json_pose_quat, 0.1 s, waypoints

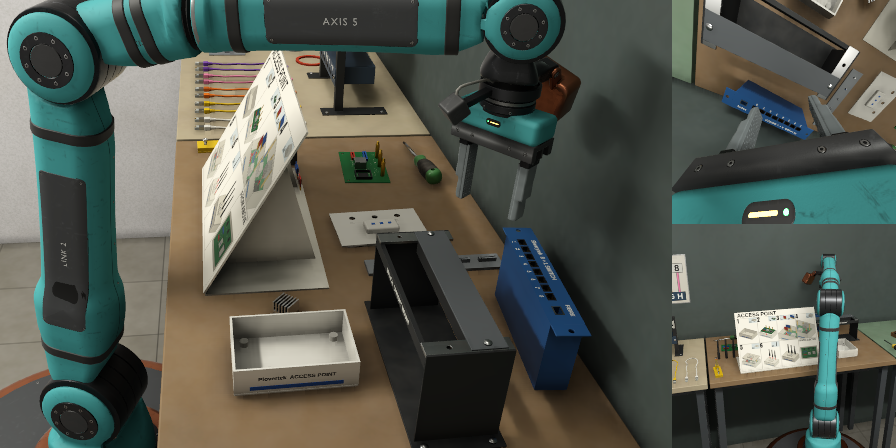R 609 206 240, 0 -1 -100, -98 19 0, 66. Base. Camera 847 -574 660, -43 74 -51, 85 53 5
{"arm": {"position": [0.609, 0.206, 0.240], "rotation": [0.003, 0.636, -0.771, 0.002], "gripper": 0.066}, "base": [0.000, 0.000, 0.000]}

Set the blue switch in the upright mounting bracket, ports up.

{"arm": {"position": [0.675, 0.271, 0.170], "rotation": [0.002, 0.877, -0.481, 0.000]}, "base": [0.000, 0.001, -0.001]}
